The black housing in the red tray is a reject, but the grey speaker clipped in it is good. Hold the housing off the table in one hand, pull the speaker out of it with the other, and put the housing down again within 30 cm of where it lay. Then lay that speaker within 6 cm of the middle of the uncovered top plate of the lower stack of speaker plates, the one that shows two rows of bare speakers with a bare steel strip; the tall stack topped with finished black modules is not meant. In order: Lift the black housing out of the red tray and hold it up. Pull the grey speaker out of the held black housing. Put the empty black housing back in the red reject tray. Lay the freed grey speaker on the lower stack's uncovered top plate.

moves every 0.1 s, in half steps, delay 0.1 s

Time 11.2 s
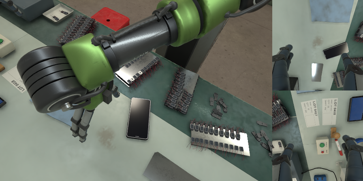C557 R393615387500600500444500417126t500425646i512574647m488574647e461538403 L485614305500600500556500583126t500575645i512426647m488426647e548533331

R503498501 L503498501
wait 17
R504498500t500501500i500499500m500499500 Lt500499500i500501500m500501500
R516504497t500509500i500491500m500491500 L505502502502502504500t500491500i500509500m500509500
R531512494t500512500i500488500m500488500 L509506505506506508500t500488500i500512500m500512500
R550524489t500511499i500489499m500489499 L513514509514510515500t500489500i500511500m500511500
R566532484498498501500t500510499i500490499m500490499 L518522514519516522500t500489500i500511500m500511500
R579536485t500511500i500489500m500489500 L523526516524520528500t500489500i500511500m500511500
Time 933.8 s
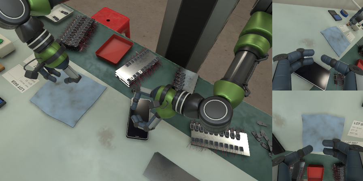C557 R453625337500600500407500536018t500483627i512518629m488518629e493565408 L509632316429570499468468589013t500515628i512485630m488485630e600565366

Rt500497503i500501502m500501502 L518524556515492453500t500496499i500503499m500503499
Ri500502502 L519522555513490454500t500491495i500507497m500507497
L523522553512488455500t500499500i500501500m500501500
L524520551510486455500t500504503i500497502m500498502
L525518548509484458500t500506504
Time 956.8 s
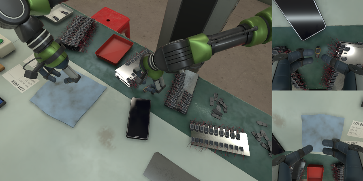C557 R453625337500600500407500536021t500480630i512519630m488518631e493565408 L523651352500600500424500565018t500518630i512483631m488483631e614563362

hold
hold
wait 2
L503508501500498500500
L505518502500496500500
L505526502500494500500
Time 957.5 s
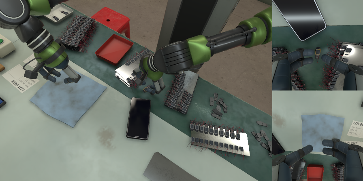C557 R453625337500600500407500536021t500480630i512519630m488518631e493565408 L523652353500600500424500565018t500518630i512483631m488483631e614564362

L505526502
L503522501
L503518501
hold
hold
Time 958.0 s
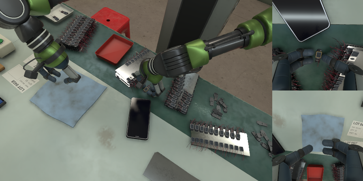C557 R453625337500600500407500536021t500480630i512519630m488518631e493565408 L524656353500600500422500563017t500517629i512483631m488483631e613564362

Lt500501500
hold
hold
Lt500496501i500505500m500505500
hold
Lt500496501i500505500m500505500
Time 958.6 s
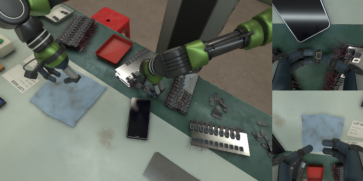C557 R452625337500600500407500536021t500480630i512519630m488518631e493565408 L524657353500600500422500563012t500515629i512487631m488486631e613564362

Lt500495500i500505500m500505500
L503502501t500500501i500501500m500505500
Lt500499500i500501499m500501499
Lt500498498i500503498m500502498
Lt500497498
Lm500503498
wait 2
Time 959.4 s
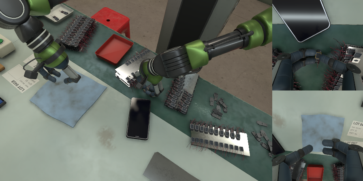C557 R453625337500600500407500536021t500480630i512519630m488518631e493565408 L524657353500600500422500563007t500513629i512488631m488488631e613564362

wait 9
L501498502
L501496502
L501492502
L503488501
L503482501
L503478501
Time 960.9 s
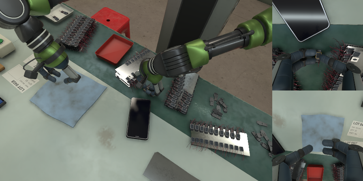C557 R452625337500600500407500536021t500480630i512519630m488518631e493565408 L524655353500600500422500563007t500513629i512488631m488489630e614564362

L500476500
L501476502
L500476500
L501478502
L501484502
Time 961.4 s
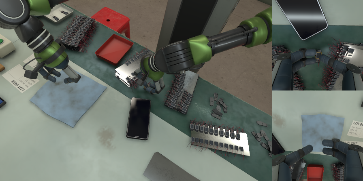C557 R453625337500600500407500536021t500480630i512519630m488518631e493565408 L524651353500600500422500563007t500513629i512488631m488489630e615563362

hold
hold
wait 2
R499500503500502500500 L500498500
R494500505500504500500 L500498500500502500500
R485502511500508500500 L499498498500506500500t500497498i500503498m500501499
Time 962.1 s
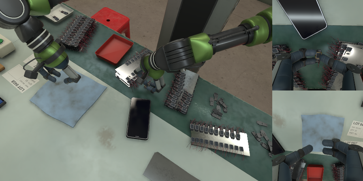C557 R452625337500600500407500536021t500480630i512519630m488518631e493565408 L524650353500600500422500563007t500513629i512488631m488489630e615563362

R476502516498510501500 L496500497500510500500
R469504519498514501500 L496500495500514500500
R462506522500516500500 L493500494500518500500
R457506525500518500500 L492500493500522500500
R453506527500520500500 L489502492500524500500
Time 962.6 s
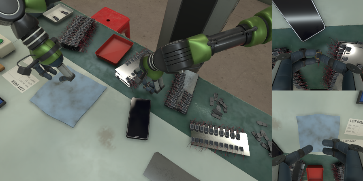C557 R447626340500600500410500544021t500480630i512519630m488518631e492565409 L523650352500600500428500569007t500513629i512488631m488489630e613564362

R452508529500520500500 L489502490500528500500
R452508529500520500500 L488500488500530500500
R452508529501520502500 L487500486500534500500
R455506526501520502500 L485500487500536500500
R460506523501518502500 L482502486500538500500
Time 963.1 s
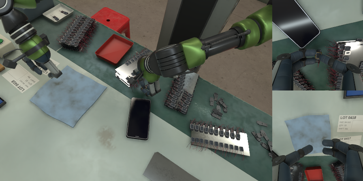C557 R437628345501600500417501555021t500480630i512519630m488518631e489565409 L520650349500600500443500582007t500513629i512488631m488489630e607565361

R466504521500516500500 L482502486500540500500
R475504516 L480500485500542500500
R482502513500508500500 L480500485499544498500
R490500507 L477500484500546500500
L479502483502548499500
